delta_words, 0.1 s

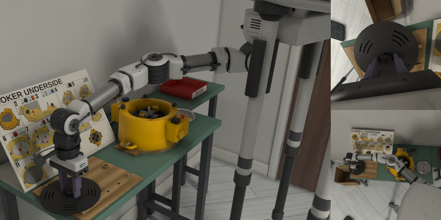R -254 654 866, 0 100 -2, -83 1 55, 42. Base. Camera 1447, 2 41 91, 100 -4 0

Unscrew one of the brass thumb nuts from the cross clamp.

R up 6 B500500500
